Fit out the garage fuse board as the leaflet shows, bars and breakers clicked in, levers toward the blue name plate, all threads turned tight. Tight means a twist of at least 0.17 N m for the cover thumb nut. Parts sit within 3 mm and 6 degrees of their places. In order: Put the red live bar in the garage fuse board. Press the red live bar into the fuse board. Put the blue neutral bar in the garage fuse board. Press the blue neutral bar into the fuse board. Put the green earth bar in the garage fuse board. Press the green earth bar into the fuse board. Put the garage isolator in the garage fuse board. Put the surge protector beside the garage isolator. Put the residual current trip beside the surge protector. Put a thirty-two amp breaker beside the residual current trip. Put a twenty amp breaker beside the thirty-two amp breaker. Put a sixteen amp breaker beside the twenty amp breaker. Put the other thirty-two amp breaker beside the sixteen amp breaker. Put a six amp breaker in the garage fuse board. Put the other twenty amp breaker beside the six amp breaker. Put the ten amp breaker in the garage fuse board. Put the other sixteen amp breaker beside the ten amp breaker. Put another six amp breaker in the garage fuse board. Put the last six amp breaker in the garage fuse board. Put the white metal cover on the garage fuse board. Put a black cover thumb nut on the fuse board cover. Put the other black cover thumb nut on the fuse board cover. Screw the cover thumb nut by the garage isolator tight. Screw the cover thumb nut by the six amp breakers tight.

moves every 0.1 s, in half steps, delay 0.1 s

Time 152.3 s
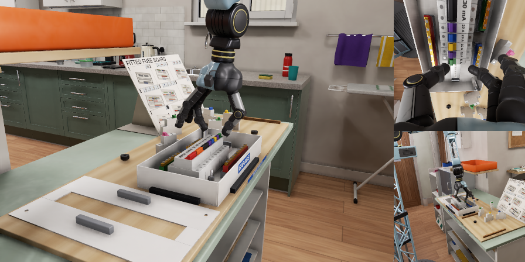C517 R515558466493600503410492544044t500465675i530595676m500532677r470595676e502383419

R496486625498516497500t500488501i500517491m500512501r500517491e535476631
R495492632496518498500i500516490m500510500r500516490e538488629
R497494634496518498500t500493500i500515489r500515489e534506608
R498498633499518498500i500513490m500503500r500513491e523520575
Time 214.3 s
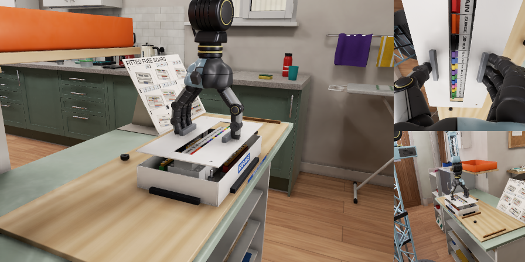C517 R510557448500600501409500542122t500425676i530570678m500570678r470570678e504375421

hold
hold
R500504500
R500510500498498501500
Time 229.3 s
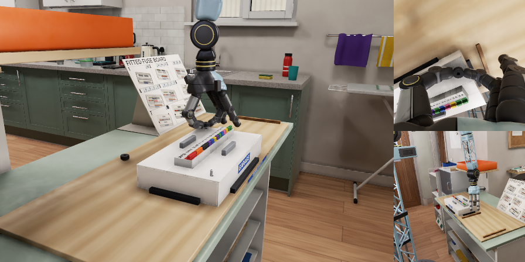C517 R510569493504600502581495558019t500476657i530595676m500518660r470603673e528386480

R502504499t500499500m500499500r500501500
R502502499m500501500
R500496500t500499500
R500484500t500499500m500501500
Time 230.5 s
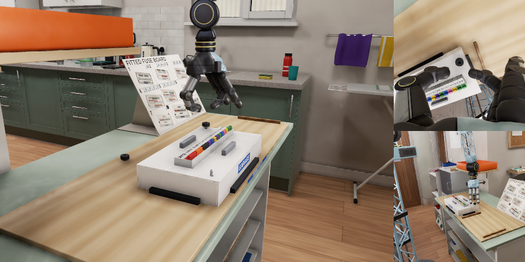C517 R508553491502600503579497561038t500468657i530614666m500530660r470615666e531371477

R439486463505478511500i500507495r500505496
R419514449507470515500i500505496r500505496
R407532445509464518500i500505496r500505496
R401544439512462519500i500505495r500505496
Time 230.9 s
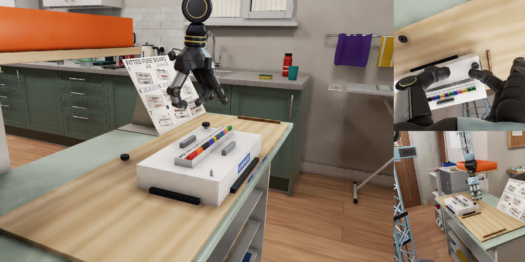C517 R493554482492599506566501575038t500469657i530621660m500530660r470620662e522372465

R399544440514464519500r500505495
R398544439514464519500i500504496
R396542440517462520500r500504496
R404542444518464517500i500505496
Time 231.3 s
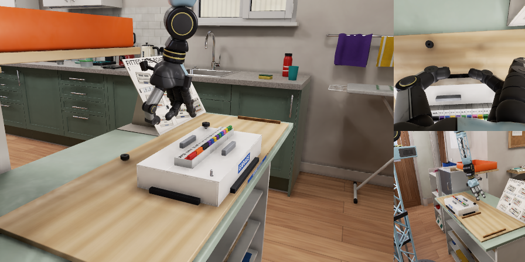C517 R472562471477597511544500590038t500469657i530621661m500530660r470620661e508383442

R411540445518468517500i500505496
R424540453516474514500
R435540460515476512500i500501499
R453540473511482510500i500501499
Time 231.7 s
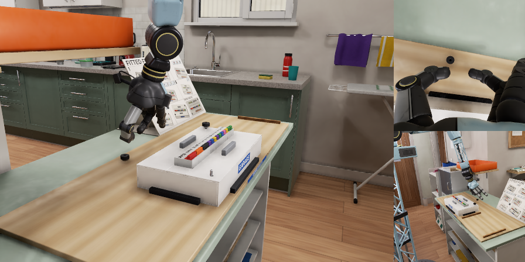C517 R456570461466593515526494596038t500469657i530624658m500530660r470621660e500396421

R467540481509488506500
R485534491505496504500
R493524497r500505496
R500512500
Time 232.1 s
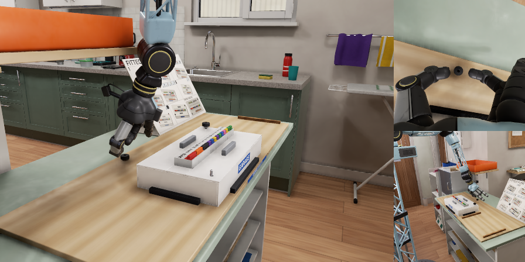C517 R451577459463591516521491597038t500469657i530623658m500530660r470622660e498404414

R500506500501500502500
Rr500501499
hold
hold
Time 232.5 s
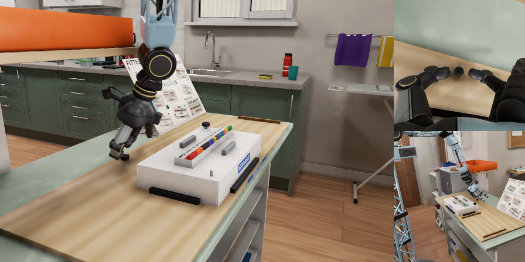C517 R451578459462591517521491597038t500469657i530623658m500530660r470625657e498406413

hold
hold
R500506500
R501514502
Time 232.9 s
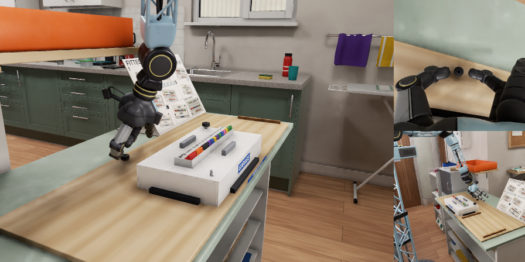C517 R451578459462591517521491597038t500469657i530623658m500530660r470625657e498406413

R502524503
R502528503
R503524501
R502516499
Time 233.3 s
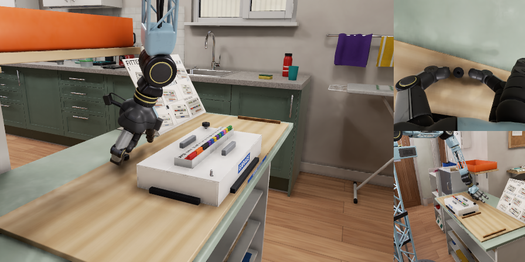C517 R452583459462591517521491597038t500469657i530623658m500530660r470625657e498411414

R500506500
hold
Rt500499501
hold
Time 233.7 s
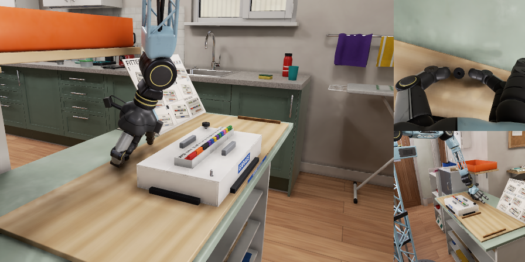C517 R452584459462591517521491597038t500469657i530623658m500530660r470625657e498411414

hold
Rt500503501m500497500
Rt500505501m500495500
hold
Rm500495500
Rt500503500m500495500
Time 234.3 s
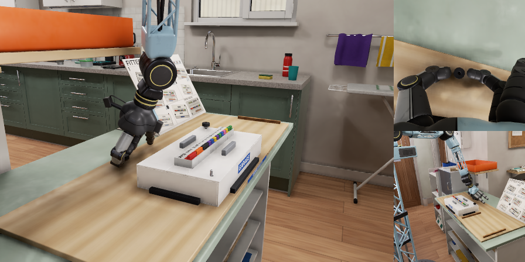C517 R452583459462591517521491597030t500472658i530623658m500525660r470625657e499411414

Rt500503500m500495500
Rt500504500m500495500
Rt500504500m500495500
Rt500504500m500495500
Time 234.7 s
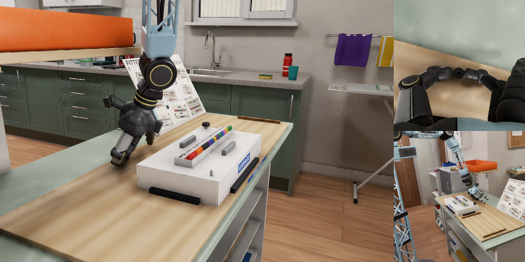C517 R452583459462591517521491597022t500474658i530623658m500519660r470625657e499411414

Rt500499500m500499500
Rt500501499i500500499m500497498r500498502
Rt500503498i500497503m500495497r500494505
Rt500505498i500493506m500493496r500493506
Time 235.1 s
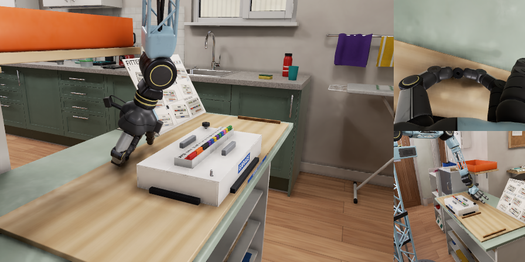C517 R452584459462591517521491597020t500474658i530621660m500518660r470624657e499411414

Ri500492506m500494497r500493506
Rt500505498i500491506m500493497r500492506
Rt500505499i500493505r500492506
Ri500492505r500492506
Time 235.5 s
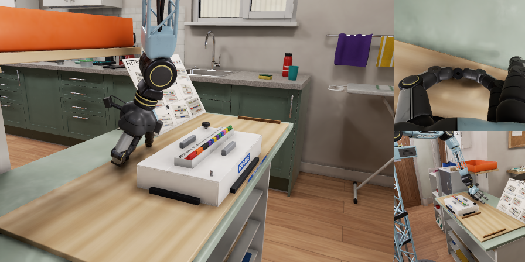C517 R452584460462591517521491597018t500475657i530611668m500517659r470617664e498412414

Ri500492505r500492506
hold
Ri500495503
hold
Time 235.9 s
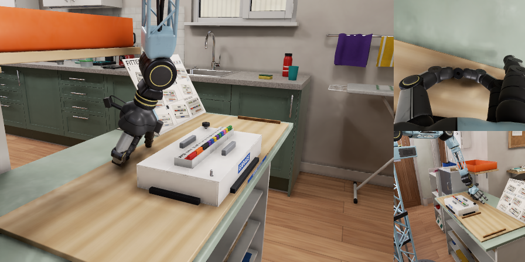C517 R452584460462591518521490597018t500476658i530603673m500517659r470615665e498412413

hold
R500490500
R502476499
R502450496498498501500
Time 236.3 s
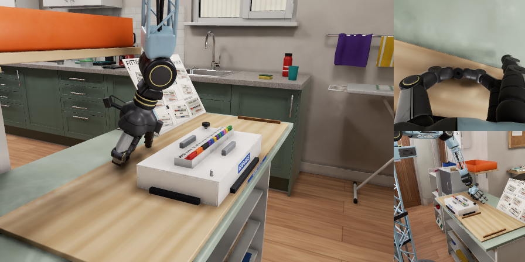C517 R452582459462591518521490597018t500476658i530601674m500517659r470611668e498409413

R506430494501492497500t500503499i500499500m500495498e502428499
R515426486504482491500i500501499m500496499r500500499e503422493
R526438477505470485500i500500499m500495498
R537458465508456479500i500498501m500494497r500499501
